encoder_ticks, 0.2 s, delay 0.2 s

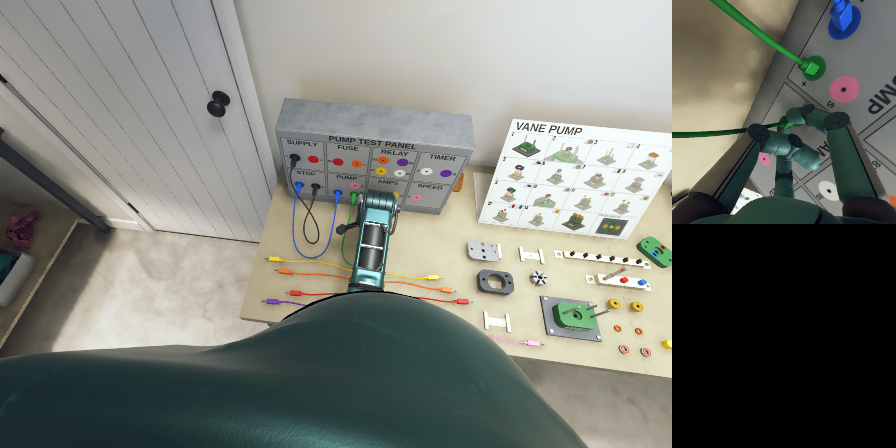R joints -8 15 82 0 -85 -1, 601 73 929, 79 12 -61, 60 9 80, 20, tips 0 29 105, 10 6 148, -12 7 150. Torso joints 811. Base. Head 18 61. Camera 91 21 1689, 47 16 -87, 32 -95 0
1960,2219,2986,2050,1083,2039,20,0,29,105,10,6,148,-12,7,150,811,0,0,2048,2257,2737

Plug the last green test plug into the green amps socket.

1960,2252,2935,2050,1104,2039,5,0,29,105,-6,-4,137,6,-3,138,811,0,0,2048,2256,2737
